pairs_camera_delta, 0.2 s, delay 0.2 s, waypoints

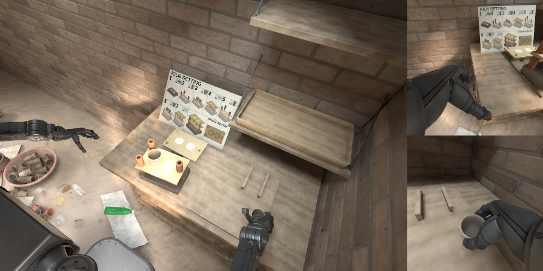R 220 330 838, -15 15 98, 98 -12 17, 48, tips 13 10 104, 18 71 105, 3 69 105, -11 66 102, -23 68 92. L -520 37 943, 52 71 48, -31 68 -67, 75, tips 13 5 105, 18 -83 105, 3 -83 105, -11 -84 103, -23 -81 90. Base. Camera 897, 5 -64 -77

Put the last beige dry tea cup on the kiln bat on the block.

R: position x=-8 y=-27 z=-17 rotation rx=+0.2 ry=-0.8 rz=-0.1 grip=-16 thumb thumb_x=+0 thumb_y=+6 thumb_z=-1 index index_x=+0 index_y=-6 index_z=+0 middle middle_x=+0 middle_y=-4 middle_z=+0 ring ring_x=+0 ring_y=-3 ring_z=+0 little little_x=+0 little_y=-3 little_z=+0 | L: position x=-1 y=+0 z=+0 rotation rx=+0.0 ry=+0.3 rz=-0.1 grip=-1 thumb thumb_x=+0 thumb_y=-1 thumb_z=+0 index index_x=+0 index_y=+0 index_z=+0 middle middle_x=+0 middle_y=+1 middle_z=+0 ring ring_x=+0 ring_y=+0 ring_z=+0 little little_x=-1 little_y=-3 little_z=-2 | base forward=+0 left=+1 turn_left=+0.0
